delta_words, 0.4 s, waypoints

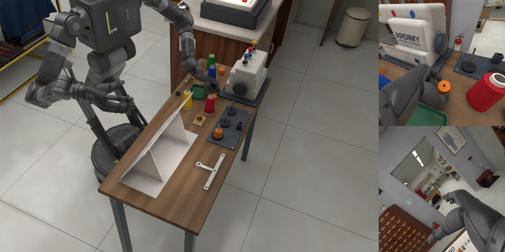R -199 753 904, 92 7 38, 38 -6 -92, 96, tips 15 -12 123, 21 106 124, 4 106 125, -13 107 122, -28 104 102. L 169 1215 1427, 18 82 -54, -95 1 -30, 18, tips 15 -23 124, 15 -69 126, 6 -44 69, -10 -41 62, -21 -40 56. Base. Camera 1240, 2 71 70, 100 -3 0

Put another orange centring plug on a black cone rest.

R right 0 L right 2 up 22 near 2 tipaway 1 cw 1 close 14t501483496i502517496m500500496r500500496l500499497 B500500500
